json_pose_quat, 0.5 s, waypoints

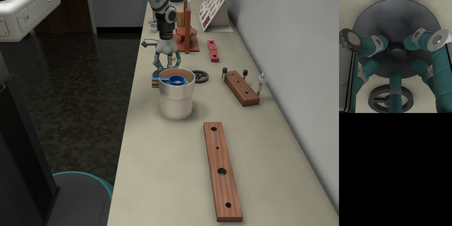R 510 418 794, 0 0 -100, 82 57 0, 44, tips 0 -29 147, 29 -10 147, 18 25 147, -18 25 147, -29 -10 147. Base. Camera 526 -740 1413, 0 80 -61, 100 0 0
{"arm": {"position": [0.510, 0.418, 0.794], "rotation": [0.001, 0.462, 0.887, 0.001], "gripper": 0.044, "thumb": [0.000, -0.029, 0.147], "index": [0.029, -0.010, 0.147], "middle": [0.018, 0.025, 0.147], "ring": [-0.018, 0.025, 0.147], "little": [-0.029, -0.010, 0.147]}, "base": [0.000, 0.000, 0.000]}

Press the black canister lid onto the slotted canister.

{"arm": {"position": [0.510, 0.419, 0.776], "rotation": [0.002, 0.462, 0.887, 0.002], "gripper": 0.025, "thumb": [0.000, -0.018, 0.147], "index": [0.020, -0.006, 0.147], "middle": [0.012, 0.016, 0.147], "ring": [-0.012, 0.017, 0.147], "little": [-0.019, -0.006, 0.147]}, "base": [0.000, -0.001, 0.000]}
